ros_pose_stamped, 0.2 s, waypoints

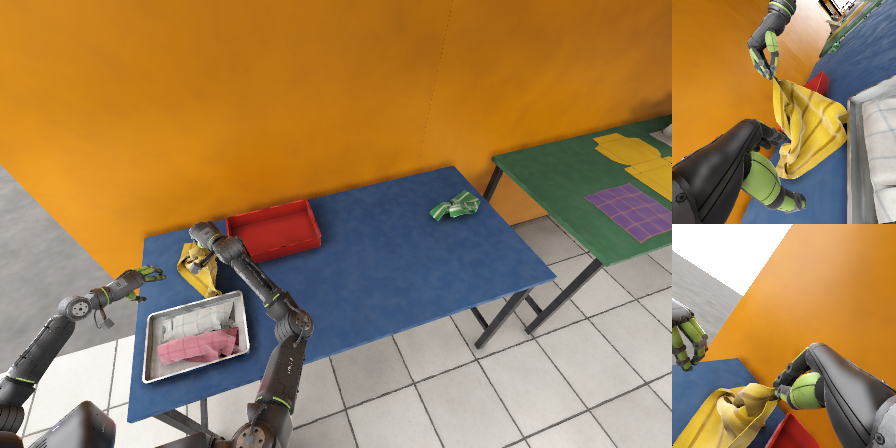R 707 -104 1061, 47 30 -83, 71 43 56, 0, tips 15 42 125, 22 49 125, 7 48 126, -12 47 122, -28 49 109. L 656 91 946, 35 -30 -89, -46 77 -44, 83, tips 15 3 124, 21 -95 127, 4 -95 125, -12 -97 121, -27 -95 107. Base. Camera -91 -360 1909, 64 -19 -74, -30 -95 -2
right_pose: {position: {x: 0.7070, y: -0.1041, z: 1.0612}, orientation: {x: 0.468, y: 0.834, z: 0.259, w: 0.137}}
right_gripper: {position: 0.0000}
right_thumb: {thumb_x: 0.0148, thumb_y: 0.0421, thumb_z: 0.1246}
right_index: {index_x: 0.0221, index_y: 0.0485, index_z: 0.1251}
right_middle: {middle_x: 0.0071, middle_y: 0.0485, middle_z: 0.1260}
right_ring: {ring_x: -0.0122, ring_y: 0.0473, ring_z: 0.1219}
right_little: {little_x: -0.0280, little_y: 0.0486, little_z: 0.1095}
left_pose: {position: {x: 0.6557, y: 0.0911, z: 0.9462}, orientation: {x: -0.272, y: 0.932, z: -0.199, w: 0.131}}
left_gripper: {position: 0.0829}
left_thumb: {thumb_x: 0.0150, thumb_y: 0.0027, thumb_z: 0.1240}
left_index: {index_x: 0.0214, index_y: -0.0948, index_z: 0.1273}
left_middle: {middle_x: 0.0038, middle_y: -0.0955, middle_z: 0.1250}
left_ring: {ring_x: -0.0125, ring_y: -0.0966, ring_z: 0.1213}
left_little: {little_x: -0.0273, little_y: -0.0948, little_z: 0.1071}
base: {forward: 0.0000, left: 0.0000, turn_left: 0.000}

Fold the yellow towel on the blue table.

right_pose: {position: {x: 0.7075, y: -0.1003, z: 1.0988}, orientation: {x: 0.467, y: 0.826, z: 0.276, w: 0.150}}
right_thumb: {thumb_x: 0.0200, thumb_y: 0.0771, thumb_z: 0.1053}
right_index: {index_x: 0.0182, index_y: 0.0292, index_z: 0.1158}
right_middle: {middle_x: 0.0048, middle_y: 0.0372, middle_z: 0.1197}
right_little: {little_x: -0.0280, little_y: 0.0485, little_z: 0.1095}
left_pose: {position: {x: 0.6474, y: 0.0988, z: 0.9511}, orientation: {x: -0.278, y: 0.927, z: -0.215, w: 0.130}}
left_gripper: {position: 0.0828}
left_thumb: {thumb_x: 0.0151, thumb_y: 0.0026, thumb_z: 0.1241}
left_index: {index_x: 0.0217, index_y: -0.0989, index_z: 0.1259}
left_middle: {middle_x: 0.0040, middle_y: -0.0949, middle_z: 0.1256}
left_ring: {ring_x: -0.0126, ring_y: -0.0970, ring_z: 0.1212}
left_little: {little_x: -0.0278, little_y: -0.0963, little_z: 0.1064}
